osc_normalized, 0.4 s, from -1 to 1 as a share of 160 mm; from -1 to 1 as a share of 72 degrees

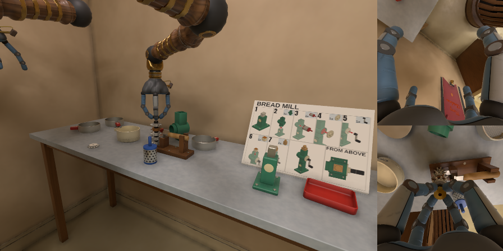R 713 84 173, 0 0 -100, -72 -70 0, 24, tips 0 -22 179, 22 -1 178, 0 21 179, -22 0 179. L 279 678 388, 0 0 -100, 0 -100 0, 195, tips 0 110 179, 110 0 179, 0 -110 179, -110 0 179. Camera 77 -555 365, 79 55 -26, 58 -82 3

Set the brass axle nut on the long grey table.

[0.000, 0.004, 0.016, -0.003, 0.003, 0.010, 0.91, 0.000, 0.000, 0.000, 0.000, 0.000, 0.000, 0.000, 0.000, 0.000, 0.000, 0.000, 0.000, 0.000, 0.000, 0.000, 0.000, 0.000, 0.000, -1.00, 0.000, 0.000, 0.000, 0.000, 0.000, 0.000, 0.000, 0.000, 0.000, 0.000, 0.000, 0.000]
